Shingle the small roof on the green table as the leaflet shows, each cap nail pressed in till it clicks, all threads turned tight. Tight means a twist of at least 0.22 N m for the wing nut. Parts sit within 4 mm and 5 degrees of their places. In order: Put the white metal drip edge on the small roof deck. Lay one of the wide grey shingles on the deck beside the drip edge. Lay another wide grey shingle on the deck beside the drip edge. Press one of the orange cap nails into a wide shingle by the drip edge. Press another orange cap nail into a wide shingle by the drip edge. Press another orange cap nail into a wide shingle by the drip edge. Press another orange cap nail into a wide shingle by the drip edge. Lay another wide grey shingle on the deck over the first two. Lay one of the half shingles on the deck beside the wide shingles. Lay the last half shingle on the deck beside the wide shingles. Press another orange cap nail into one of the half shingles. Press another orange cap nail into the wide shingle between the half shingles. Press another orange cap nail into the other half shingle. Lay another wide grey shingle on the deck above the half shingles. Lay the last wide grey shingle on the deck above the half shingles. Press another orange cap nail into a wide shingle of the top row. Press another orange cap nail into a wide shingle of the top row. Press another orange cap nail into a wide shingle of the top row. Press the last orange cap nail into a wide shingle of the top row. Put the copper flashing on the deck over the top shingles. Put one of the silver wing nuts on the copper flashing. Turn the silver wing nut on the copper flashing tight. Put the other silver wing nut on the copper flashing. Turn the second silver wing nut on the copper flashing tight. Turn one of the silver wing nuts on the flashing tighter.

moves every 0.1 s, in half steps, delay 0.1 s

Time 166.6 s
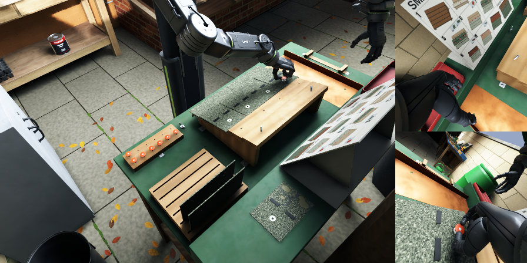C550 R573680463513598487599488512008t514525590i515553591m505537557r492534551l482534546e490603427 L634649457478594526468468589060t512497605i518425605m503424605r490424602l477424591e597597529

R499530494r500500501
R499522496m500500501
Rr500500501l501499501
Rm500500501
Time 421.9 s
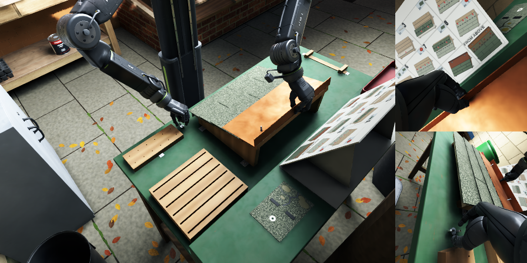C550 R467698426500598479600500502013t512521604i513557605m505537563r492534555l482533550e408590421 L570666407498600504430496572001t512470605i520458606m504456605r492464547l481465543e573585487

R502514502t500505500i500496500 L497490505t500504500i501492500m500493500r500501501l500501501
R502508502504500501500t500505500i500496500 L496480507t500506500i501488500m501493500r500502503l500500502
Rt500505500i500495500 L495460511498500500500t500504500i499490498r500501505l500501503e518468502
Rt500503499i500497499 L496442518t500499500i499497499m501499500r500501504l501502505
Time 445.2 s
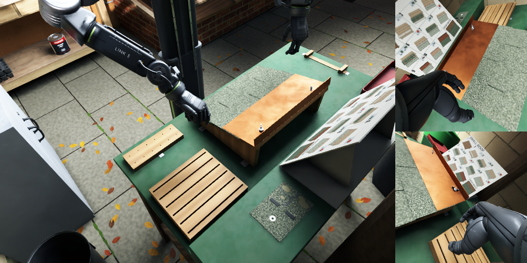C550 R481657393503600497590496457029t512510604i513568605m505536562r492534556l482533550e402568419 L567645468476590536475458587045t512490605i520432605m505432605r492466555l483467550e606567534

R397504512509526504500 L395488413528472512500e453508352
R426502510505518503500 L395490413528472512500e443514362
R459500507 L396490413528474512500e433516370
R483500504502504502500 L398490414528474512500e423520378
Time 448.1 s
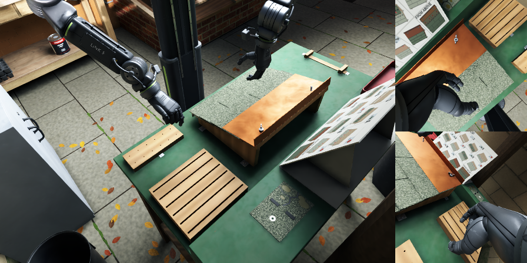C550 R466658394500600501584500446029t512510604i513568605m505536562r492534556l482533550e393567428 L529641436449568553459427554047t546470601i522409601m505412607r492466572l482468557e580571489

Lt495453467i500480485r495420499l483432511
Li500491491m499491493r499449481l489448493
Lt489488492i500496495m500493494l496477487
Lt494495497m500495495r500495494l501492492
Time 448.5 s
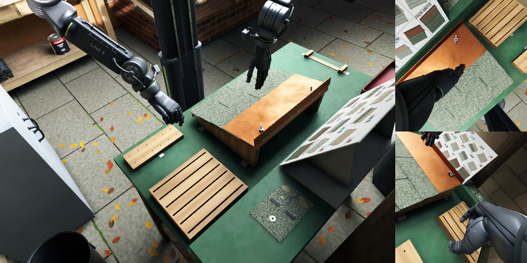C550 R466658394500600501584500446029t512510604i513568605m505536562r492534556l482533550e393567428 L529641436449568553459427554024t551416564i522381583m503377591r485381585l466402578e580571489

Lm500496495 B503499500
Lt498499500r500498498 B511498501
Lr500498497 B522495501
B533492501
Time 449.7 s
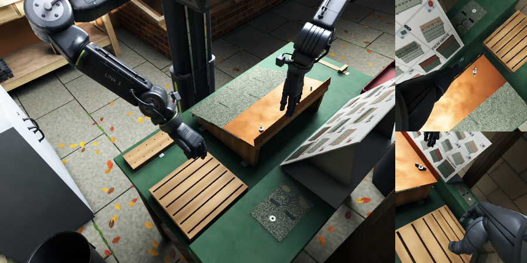C550 R485658358500600501584501446029t512510604i513568605m505536562r492534556l482533550e412567391 L548641400448568552459427554024t547413562i522380581m504372586r485380585l467397572e599571453

hold
hold
hold
hold
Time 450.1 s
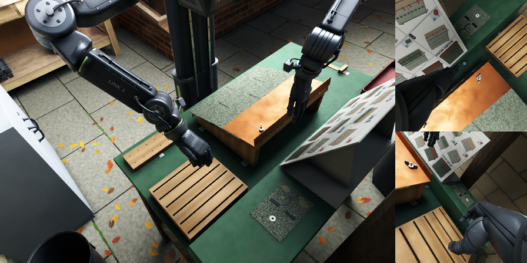C550 R487658356500600501585500447029t512510604i513568605m505536562r492534556l482533550e413567389 L550641398448568552459427554024t547413562i522380581m504372585r485381585l467397572e601571451

Lm500500501
hold
hold
L501498504
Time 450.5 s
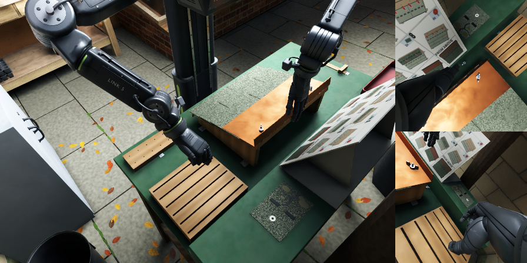C550 R487658355500600501585501447029t512510604i513568605m505536562r492534556l482533550e413567389 L550641397448568552459427554024t547413562i522380581m504371586r485381585l467397572e600571451

hold
Lm500500499
hold
hold
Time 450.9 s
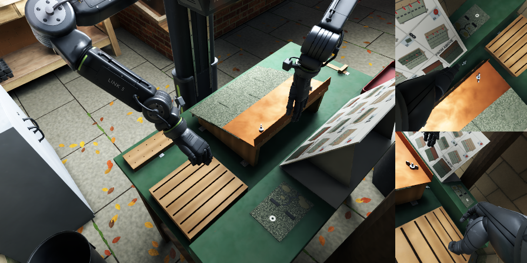C550 R487658356500600501585500447029t512510604i513568605m505536562r492534556l482533550e413567389 L550641398448568552459427554024t547413562i522380581m504372586r485381585l467397572e600571451

L502512500
L500530500
L500558498
L501582496m500500501
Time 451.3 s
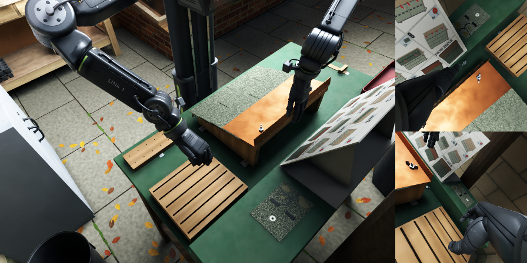C550 R487658355500600501585501447029t512510604i513568605m505536562r492534556l482533550e413567389 L550644397448568552459427554024t547413562i522380581m504372585r485381585l467397572e599574451

L501598496500502500500
L500602498
L500596500e464556494
L500586502e466548496
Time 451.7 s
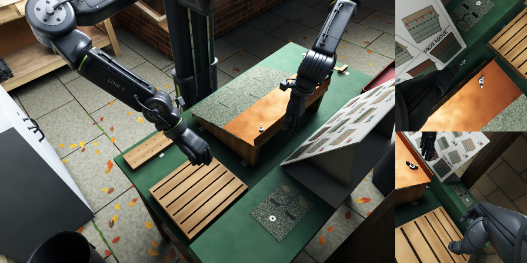C550 R487658355500600501585501447029t512510604i513568605m505536562r492534556l482533550e413567389 L550660396448567553460426554024t547413562i522380581m504371586r485381585l467397572e593585449

L500564502e472538498
L499544504m500500499e479532501
L499524504
hold
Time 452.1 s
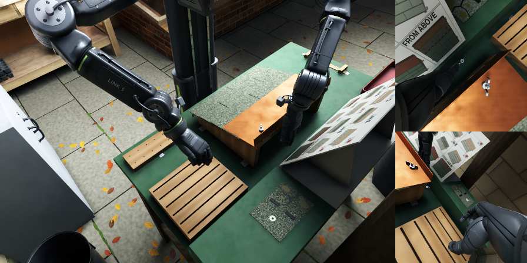C550 R487658355500600501585500447029t512510604i513568605m505536562r492534556l482533550e413567389 L550671396449567553460426554024t547413562i522380581m504372586r485381585l467397572e590591449

hold
hold
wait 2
Lm500500501
L503498505
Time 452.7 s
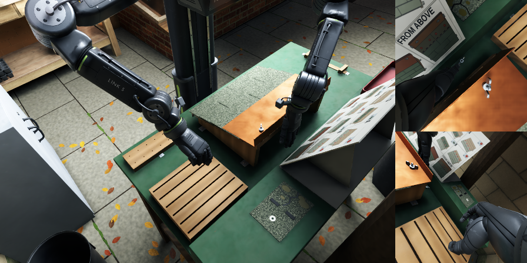C550 R487658355500600501585500447029t512510604i513568605m505536562r492534556l482533550e413567389 L550672396449568553459427554024t547413562i522380581m504371585r485381585l467397572e590591449

hold
hold
hold
hold
L495500495497494503500m500500499
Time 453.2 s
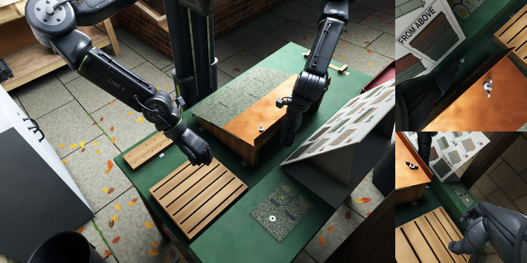C550 R487658355500600501585500447029t512510604i513568605m505536562r492534556l482533550e413567389 L550672396449568553459427554024t547413562i522380581m504372586r485381585l467397572e590591450

L487504487497488505500e485520501
L476508472496478509500e471536500
L464512459495470511500e457548501
L458514450495462513500e447552498
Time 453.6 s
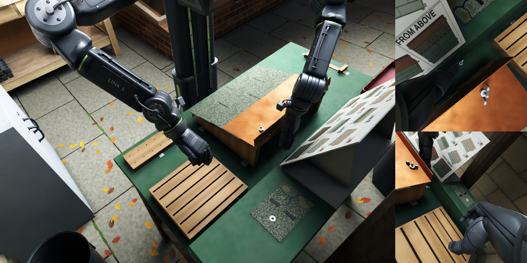C550 R487658355500600501585501447029t512510604i513568605m505536562r492534556l482533550e413567389 L546673390439566544456426551024t547413562i522380581m504372585r485381585l467397572e586595450

L457518447495460513500e440546495
L461524454495464511500
L468530462496472509500m500500501
L479532475495482505500
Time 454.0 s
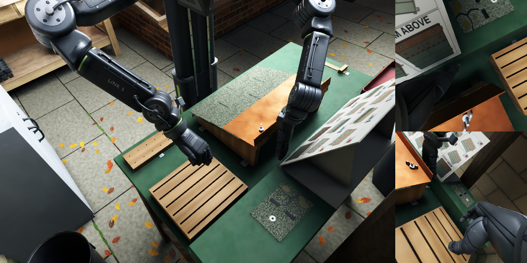C550 R487658355500600501585500447029t512510604i513568605m505536562r492534556l482533550e413567389 L539677383428562531453423543024t547413562i522380581m504371585r485381585l467397572e576602448

L489528485
L495518495
hold
hold
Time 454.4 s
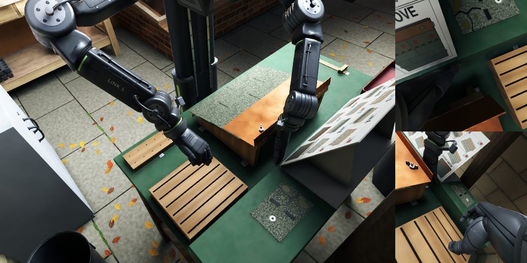C550 R487658355500600501585500447029t512510604i513568605m505536562r492534556l482533550e413567389 L538681380426562527452423543024t547413562i522380581m504371586r485381585l467397572e571603447

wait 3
L501500504
L501504504
L499508504
L499510504
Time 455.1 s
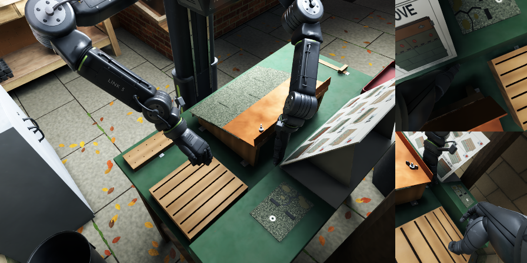C550 R487658355500600501585500447029t512510604i513568605m505536562r492534556l482533550e413567389 L538681380426562527452424543024t547413562i522380581m504371586r485381585l467397572e570604447

L499512504
L499512504500500500500
L499512504
L499510506
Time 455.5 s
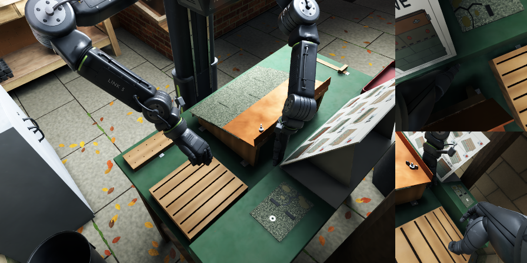C550 R487658355500600501585500447029t512510604i513568605m505536562r492534556l482533550e413567389 L538684380426562527452424543024t547413562i522380581m503371586r485381585l467397572e566604446

L499508506
L499496504
L499496504m500500499
hold
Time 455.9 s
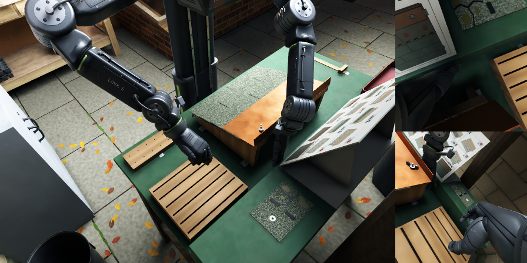C550 R487658356500600501585500447029t512510604i513568605m505536562r492534556l482533550e413567389 L538684380427562527451424543024t547413562i522380581m504372586r485381585l467397572e565604446

hold
hold
Lm501499499
Lm501500500
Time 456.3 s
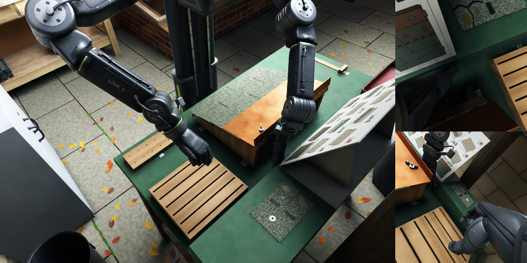C550 R487658355500600501585500447029t512510604i513568605m505536562r492534556l482533550e413567389 L538684380426562527451424543024t547413562i522380581m503371585r485381585l467397572e565604446

hold
Lm500500501
L501498504
Lm500501501
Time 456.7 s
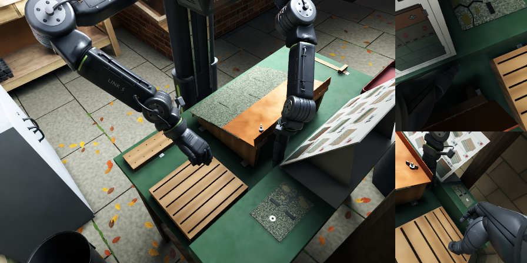C550 R487658355500600501585500447029t512510604i513568605m505536562r492534556l482533550e413567389 L538684380426562527452424543024t547413562i522380581m504371586r485380585l467397572e565604446

L501500506m500501500
L500502508m500500499
L502502511m500500501
L509502514m500500501
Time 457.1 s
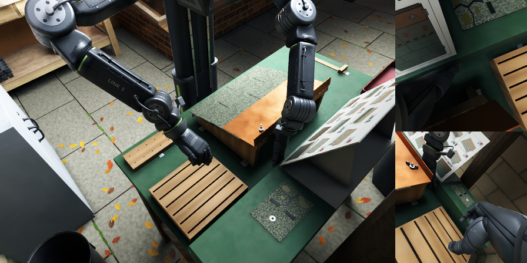C550 R487658355500600501585500447029t512510604i513568605m505536562r492534556l482533550e413567389 L538685380427562527451424543024t547413562i522380581m504372586r485380585l467397572e566605447

L518502520
L527500527502500502500m497499499
L537500537
L545500545
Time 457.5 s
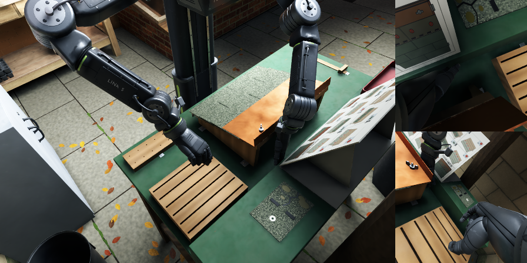C550 R487658355500600501585500447029t512510604i513568605m505536562r492534556l482533550e413567389 L541685383427562527451424543024t547413562i522380581m506372586r485380585l467397572e574606450

L554500553m495500499
L557500556m495500500
L559500558m495500499
L559500558m496499498e564498545
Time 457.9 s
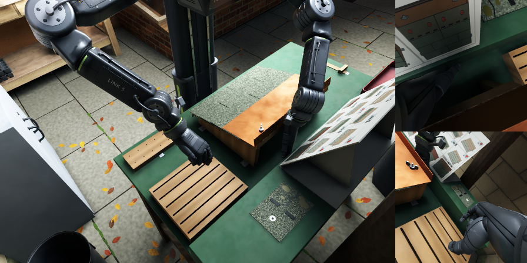C550 R487658355500600501585500447029t512510604i513568605m505536562r492534556l482533550e413567389 L549685391427563527451424543024t547413562i522380581m504371586r485380585l467397572e587607458

L559500558m496499498e560496544
L559502556e554494543
L559502556
L559502556m497500500
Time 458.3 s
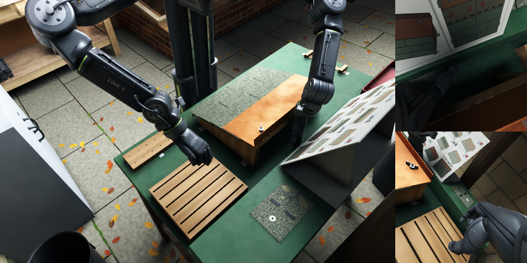C550 R487658355500600501585500447029t512510604i513568605m505536562r492534556l482533550e413567389 L560685400427563527451424544025t547413562i522380581m503371585r485380584l467397572e597606466

L559502558
L559502558
L559502558m497500500
L559500556
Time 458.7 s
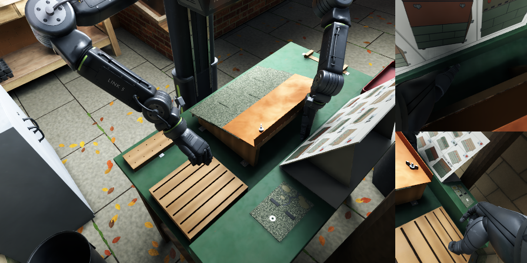C550 R487658355500600501585500447029t512510604i513568605m505536562r492534556l482533550e413567389 L570685409427562527451424544024t547413562i522380581m503371586r485380584l467397572e604605475

L559500556m498500500
L559500556
L559502556e529488543
L559502558
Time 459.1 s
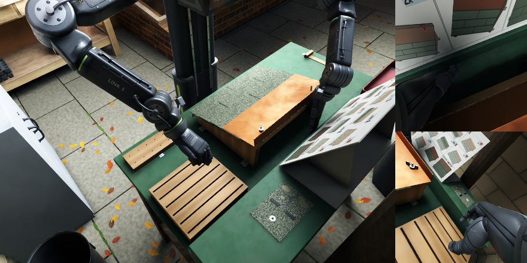C550 R487658355500600501585500447029t512510604i513568605m505536562r492534556l482533550e413567389 L580685418426562527452424543024t547413562i522380581m503372586r485380584l467397572e610604484

L559502558m499499499
L559502558
L559502556m498499499
L559502556
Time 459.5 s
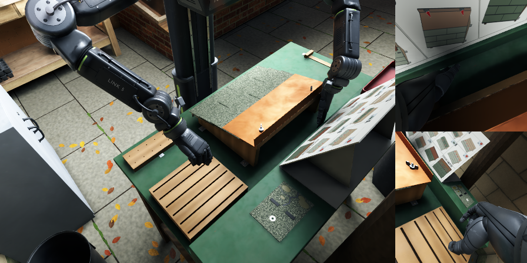C550 R487658355500600501585500447029t512510604i513568605m505536562r492534556l482533550e413567389 L588685426427562527452424543024t547413562i522380581m504372586r485380584l467397572e614602492

L559502556m497499499
L559502558
L556502560m496499499
L554502561e514484538
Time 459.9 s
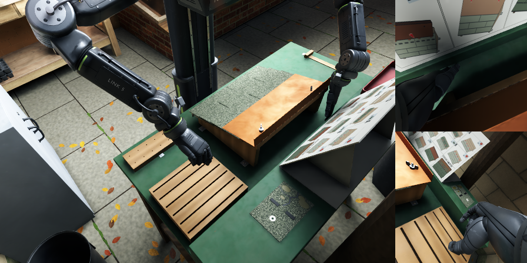C550 R487658355500600501585500447029t512510604i513568605m505536562r492534556l482533550e413567389 L598685435427562527452424543024t547413562i522380581m505371586r485380584l467397572e616600499

L551502563
L549502564m496499499
L548502568
L546502570
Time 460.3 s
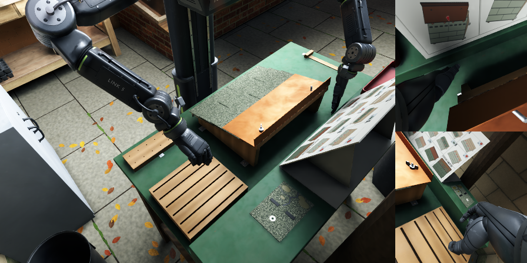C550 R487658355500600501585500447029t512510604i513568605m505536562r492534556l482533550e413567389 L607685446427562527452424544025t547413562i522380581m504370585r485380584l467397572e619598507

L546502570m495501501
L546502570m494502501
L546502570m493502501
L546502568m494500499r500499499
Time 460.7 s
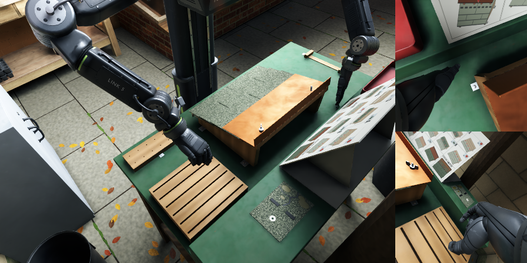C550 R487658355500600501585500447029t512510604i513568605m505536562r492534556l482533550e413567389 L614685455427562527452424544024t547413562i522380582m505372586r485380584l467397572e619596514

L546502570m494498498r500500499
L544502569m495498498
L544504569m494498497r500499498
L544504567m493499498
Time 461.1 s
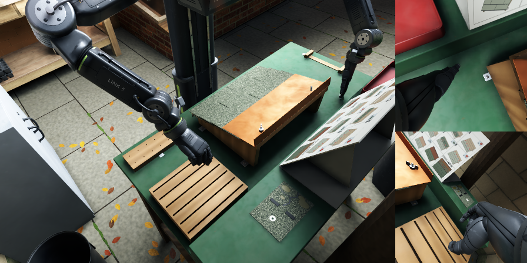C550 R487658355500600501585500447029t512510604i513568605m505536562r492534556l482533550e413567389 L621685466427563527452424544025t547413562i522380581m504371585r485380584l467397572e619594521

L540504560
L533502553
L524504540e501492506
L516504528
